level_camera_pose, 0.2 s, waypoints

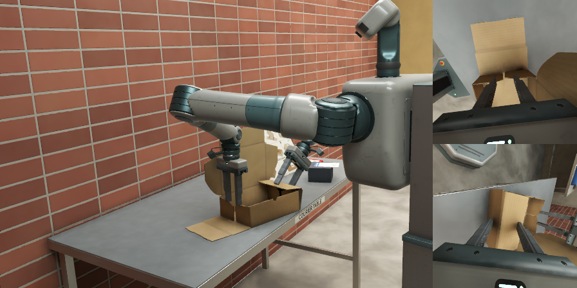R 242 541 1719, -55 72 -41, -58 -69 -44, 69. L 31 536 1568, -1 100 1, -62 -1 79, 49. Base. Camera 624, -1 20 98, 100 6 0
R560635680445572459442431456069 L508634642499600501438499579049 B500500500

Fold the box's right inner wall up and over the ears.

R557637677467591476427459445068 L508639642501600500437500578051 B500501500
